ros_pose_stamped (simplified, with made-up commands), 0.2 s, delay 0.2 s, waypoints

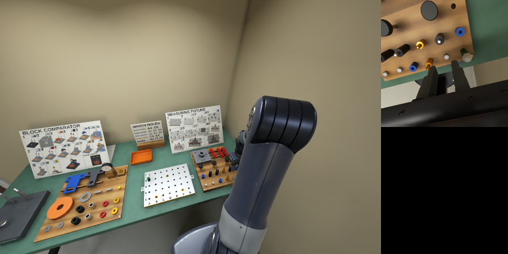R 364 -221 90, 0 1 -100, 0 -100 -1, 27. Base. Camera 24 131 706, 76 -20 -61, -25 -97 0
pose: {position: {x: 0.3644, y: -0.2211, z: 0.0897}, orientation: {x: -1.000, y: -0.002, z: 0.001, w: 0.003}}
gripper: {position: 0.0272}
base: {forward: 0.0000, left: 0.0000, turn_left: 0.000}

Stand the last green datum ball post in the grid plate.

pose: {position: {x: 0.3561, y: -0.2685, z: 0.0757}, orientation: {x: -1.000, y: -0.007, z: -0.001, w: -0.005}}
base: {forward: 0.0005, left: -0.0002, turn_left: 0.000}
